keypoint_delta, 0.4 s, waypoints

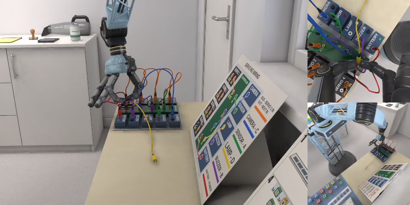R -109 401 1157, 14 95 -26, -87 -1 -50, 4, tips 0 -15 158, 30 122 159, 0 12 161, -30 126 156. Base. Camera 463, -1 33 94, 100 2 0

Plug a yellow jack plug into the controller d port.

R498511503501497491509497496t500508496i500505495m500487493r500500500 B500500500
